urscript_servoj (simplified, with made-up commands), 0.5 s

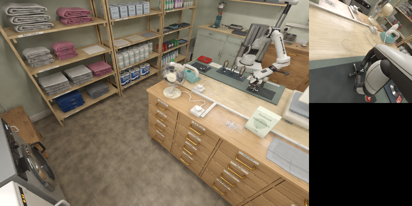R joints -12 37 76 -62 75 73, 763 21 898, 1 0 -100, 43 -90 0, 19, tips 24 38 154, 24 96 156, 9 62 106, -14 57 94, -30 56 84. Torso joints 436. Base. Camera 2167 -426 1662, -69 -29 -66, -40 91 2
servoj([-0.2076, 0.6461, 1.3291, -1.0799, 1.3025, 1.2826])
rq_move(219)
set_thumb([0.024, 0.038, 0.154])
set_index([0.024, 0.096, 0.156])
set_middle([0.009, 0.062, 0.106])
set_ring([-0.014, 0.057, 0.094])
set_little([-0.030, 0.056, 0.084])
set_torso([0.436])
set_base([0.000, 0.000, 0.0000])

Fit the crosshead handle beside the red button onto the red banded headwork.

servoj([-0.2028, 0.6801, 1.3353, -1.0723, 1.2644, 1.3262])
rq_move(232)
set_thumb([0.024, 0.043, 0.154])
set_index([0.024, 0.089, 0.156])
set_ring([-0.014, 0.057, 0.095])
